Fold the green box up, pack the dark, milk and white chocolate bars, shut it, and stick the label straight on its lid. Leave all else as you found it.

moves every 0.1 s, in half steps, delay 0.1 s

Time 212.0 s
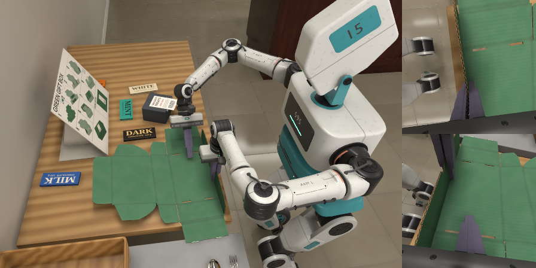C545 R498752467512581443402499479000e540682560 L523752441497600500402497479003e547679370

L497502499500500500540
L497502499500500500534
hold
hold
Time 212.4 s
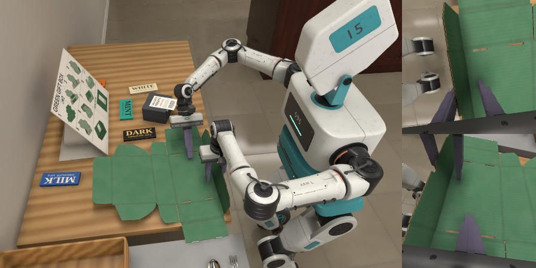C545 R498752467512581443402499479000e540682560 L523753441497600500402497479043e547679370

L496500502
L497496504501500497500
L494488505499500498500
L487478506498500501500
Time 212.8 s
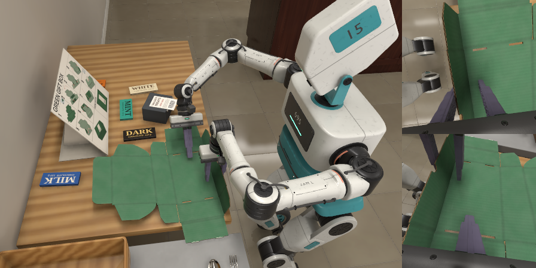C545 R498752467512581443402499479000e540682560 L523752441498600500402498479045e547679370

L481470507498500505500
L479466508497500508500
L477466512498500510500
L470468520497500517500
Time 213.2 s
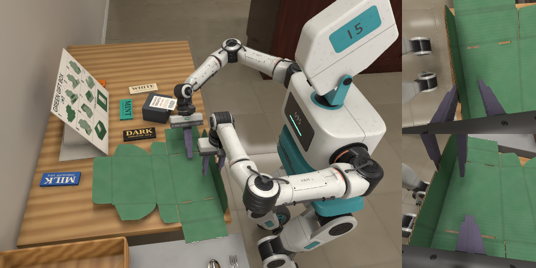C545 R498752467512581443402499479000e540682560 L520746443494600498402493479045e546676372

L461474526495500522500
L448492530495500521500
L440510527496498515500
L447524515500498509500
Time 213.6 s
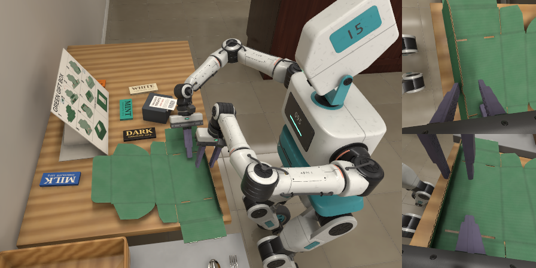C545 R498752467511581443402499479000e540682560 L511741448479598494404479480046e545671379

L464526504
L488508499
L513486500
L537478497
